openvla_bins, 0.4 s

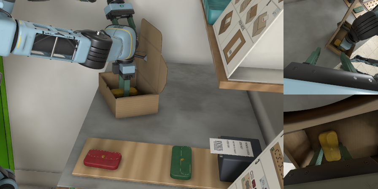R -68 -15 1574, -5 90 43, 33 42 -85, 51. L -59 -242 1632, 32 94 -12, -75 18 -64, 64. Base. Camera 694, 4 -90 -43

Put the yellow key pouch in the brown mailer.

128 134 131 128 128 128 159 128 128 128 128 128 128 149 128 128 128
